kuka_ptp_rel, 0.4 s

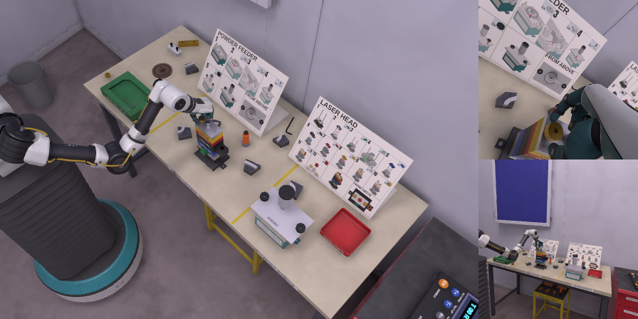R joints 46 21 88 16 -96 5, 596 -377 227, 0 0 -100, 99 -13 0, 16, tips 8 25 124, 24 67 125, 6 45 70, -10 42 62, -21 40 56. Torso joints 390. Base. Camera -19 -1217 1503, 38 39 -84, 72 -70 0

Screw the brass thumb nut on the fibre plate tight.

GRIP(0.0)
SET_thumb({thumb_x 7.9, thumb_y 13.7, thumb_z -1.2})
SET_index({index_x -5.4, index_y -14.8, index_z -3.2})
